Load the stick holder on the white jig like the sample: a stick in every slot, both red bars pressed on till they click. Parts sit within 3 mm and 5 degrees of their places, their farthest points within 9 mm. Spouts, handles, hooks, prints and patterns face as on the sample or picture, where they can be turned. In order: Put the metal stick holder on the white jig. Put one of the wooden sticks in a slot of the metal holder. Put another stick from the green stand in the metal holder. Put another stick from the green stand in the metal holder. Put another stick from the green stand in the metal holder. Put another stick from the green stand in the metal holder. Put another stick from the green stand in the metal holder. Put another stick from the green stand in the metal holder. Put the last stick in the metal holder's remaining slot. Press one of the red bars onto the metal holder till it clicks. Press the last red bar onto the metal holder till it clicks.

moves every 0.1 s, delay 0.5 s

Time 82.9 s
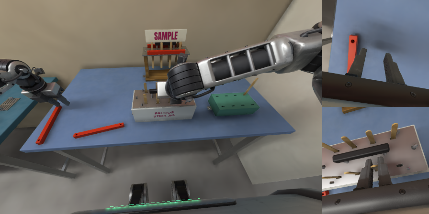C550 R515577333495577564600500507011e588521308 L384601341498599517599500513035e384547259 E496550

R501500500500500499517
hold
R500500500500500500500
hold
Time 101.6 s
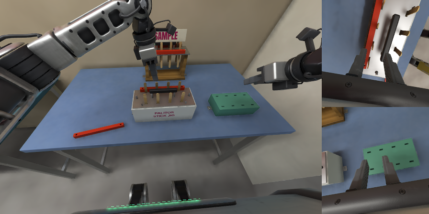C550 R589562335495576564600500507028e636529243 L498563344518598503510501401034e434531304 E496550

L459527476499497501500
L462531478500497500500
L463534479500497500500
L464536480499497500500
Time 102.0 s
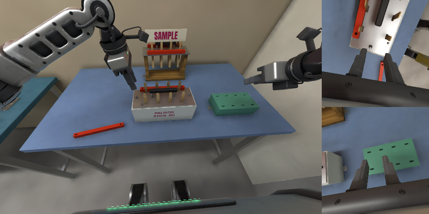C550 R589561335495576564600500507028e636529243 L478566333518598503516501401034e413535296 E496550

L466537480499497500500
L467536481500497500500
L469533482500498500500
L474527485500498500500
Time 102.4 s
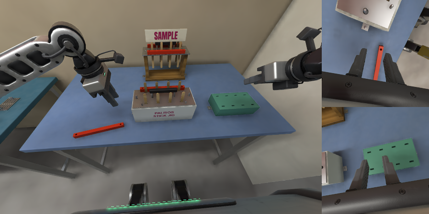C550 R589561335495576564600500507028e636529243 L460578322517598505522501402034e396541281 E496550

L482519490
L490510495500499501500
L497504498
L500501499
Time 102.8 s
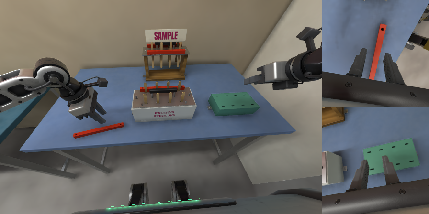C550 R589561335495576564600500507028e636529243 L445594314517598505526500403034e385544263 E496550

hold
hold
L500504500
L500509500
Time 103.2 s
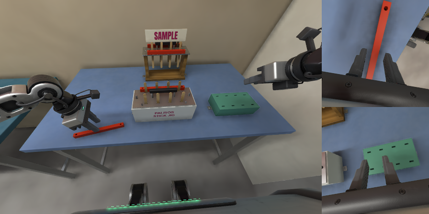C550 R589561335495576564600500507028e636529243 L438601310516599505528500404034e381544254 E496550

L500514500
L500517500
L500516500500500499500
L500511500
L500505500
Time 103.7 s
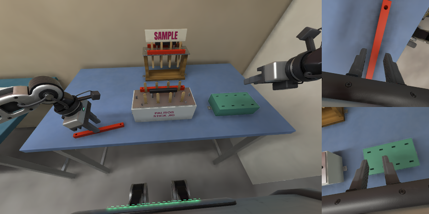C550 R589561335495576564600500507028e636529243 L438602310516599505528500404034e381544254 E496550

hold
hold
L500500500500500500465
hold
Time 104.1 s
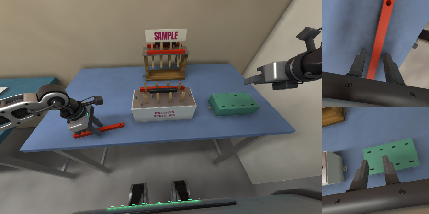C550 R589561335495576564600500507028e636529243 L438609310517598505527500404034e381546254 E496550

hold
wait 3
L500499500
L500493500
L500485500
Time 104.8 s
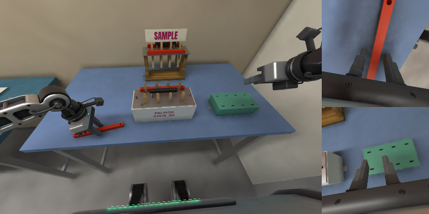C550 R589561335495576564600500507028e636529243 L438610310517598505527500404029e381546254 E496550

L502472501
L505461502
L510455503
L518453504499502500500
L526456507500503500500
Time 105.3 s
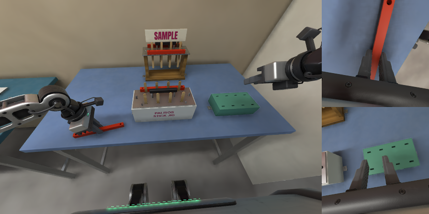C550 R589561335495576564600500507028e636529243 L438609310517598505527500404014e381546253 E496550

L532461509500503500500e516493536
L537466510500503500500
L541470511500503500500
L544474510500503500500
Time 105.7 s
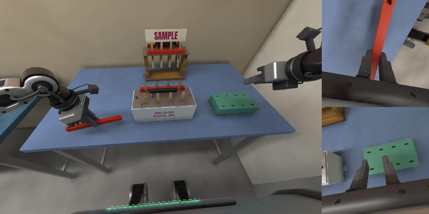C550 R589561335495576564600500507028e636529243 L441593311517598505528500404014e381543256 E496550

L546477510500504500500
L547482510500504500500
L549487510500504500500
L551492510500504499500e539484528
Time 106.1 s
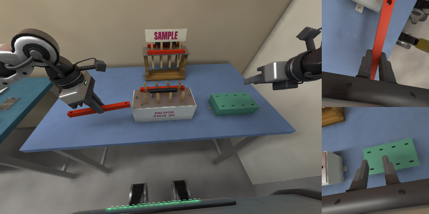C550 R589561335495576564600500507028e636529243 L454575314517598504523500403014e388540271 E496550

L551497510500504499500e540483524
L551499509501504499500e542488521
L550502509501504499500
L541510509501504500500
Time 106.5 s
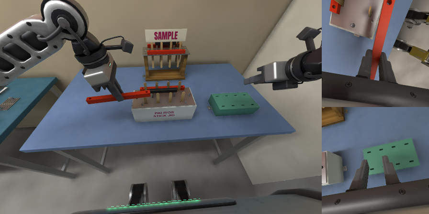C550 R589561335495576564600500507028e636529243 L474565319517599503518500402014e404537289 E496550

L529519508500503500500
L515526506
L504529504
L500524503
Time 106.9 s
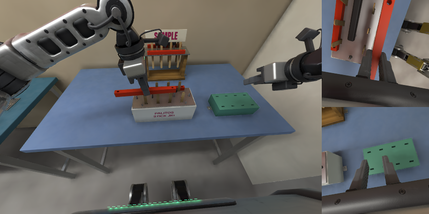C550 R589561334495576564600500507028e636529243 L497563323517599502511500401014e422531300 E496550

L499518502
L499509501
hold
hold
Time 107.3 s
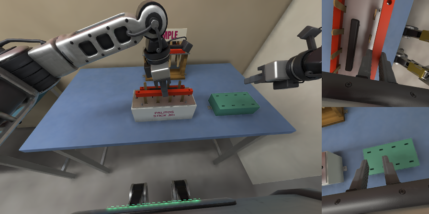C550 R589561335495576564600500507028e635529243 L510570326517599501507499400014e434533304 E496550

hold
L500503501
L500507502501500500500
L500510501
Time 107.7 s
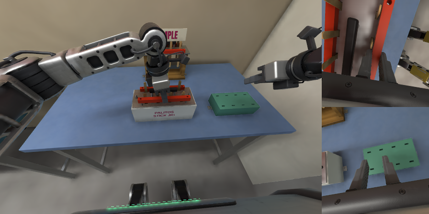C550 R589561335495576564600500507028e636529243 L510578327517598501507500400014e433537303 E496550

L500510500
L499511500
L499513500
L500513500
L500516500500500500500
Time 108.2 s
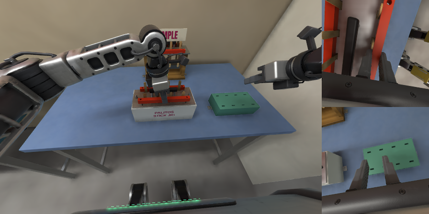C550 R589561335495576564600500507028e636529243 L510579327517598501507500400014e433538303 E496550

L500517500
hold
hold
hold
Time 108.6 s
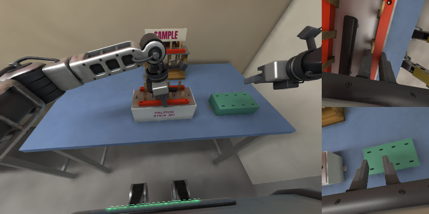C550 R589561335495576564600500507028e636529243 L510583328518598502507501400014e433540303 E496550

L500509500
L500502500
L500499500
L500497500
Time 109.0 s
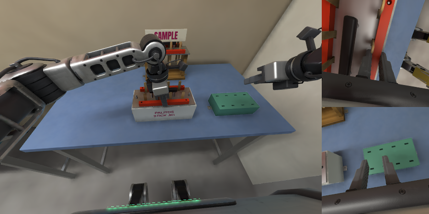C550 R589561335495576564600500507028e636529243 L510584328518598502507501400014e433540303 E496550

hold
hold
L500497500
hold
hold
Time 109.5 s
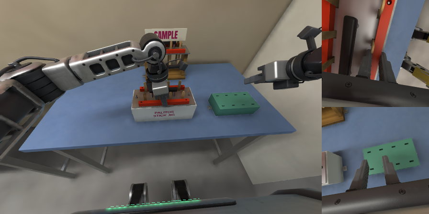C550 R589561335495576564600500507028e636529243 L510583327518598502507501400014e433540303 E496550

hold
L500498500501500500520
hold
hold
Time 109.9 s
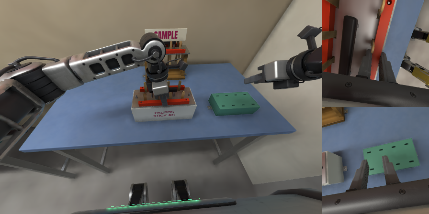C550 R589561335495576564600500507028e636529243 L510583327518598501507500400014e433540303 E496550

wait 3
L499500500
L499496500
L500489500
L500476500
L500463500
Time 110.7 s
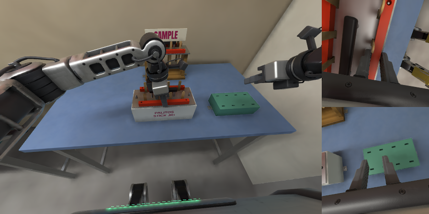C550 R589561335495576564600500507028e636529243 L510583327518598501507500400034e433539303 E496550

L492457499500498498500
L480460498501495494500
L466468497502492490500
L457478496502489487500
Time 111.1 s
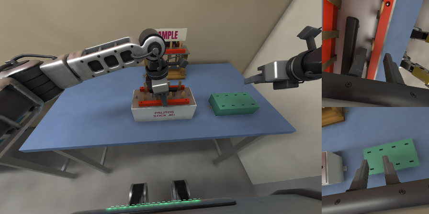C550 R589561335495576564600500507028e636529243 L510580327518598502507501400034e433538303 E496550

L455485496502488487500
L458487497502489488500
L466489497502492490500
L477493498501495493500
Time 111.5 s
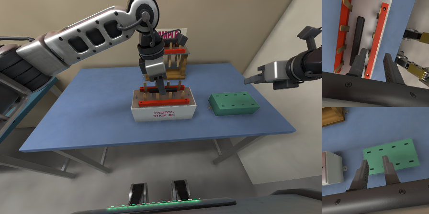C550 R589561335495576564600500507028e635529243 L506563327522598503511501401034e428530302 E496550

L488497499501497496500
L496499500
hold
hold
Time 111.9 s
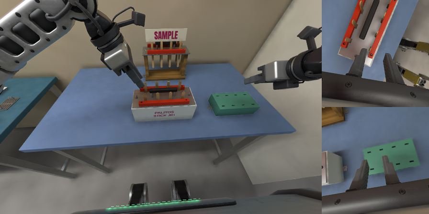C550 R589561335495576564600500507028e636529243 L487555326539591512528501404034e406533291 E496550

hold
hold
hold
hold
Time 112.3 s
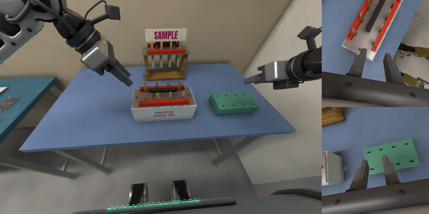C550 R589561335495576564600500507028e636529243 L480553325545588516533501406034e398535284 E496550

hold
hold
hold
hold
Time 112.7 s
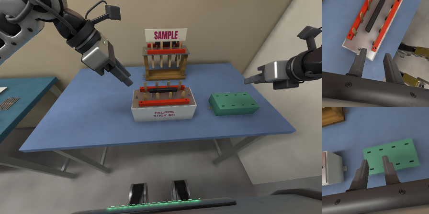C550 R589561335495576564600500507028e636529243 L480553325545588516533501406034e399535285 E496550

hold
hold
hold
hold
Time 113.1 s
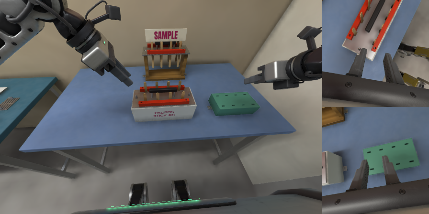C550 R589561335495576564600500507028e636529243 L480553325544588516533501406034e399535285 E496550

done
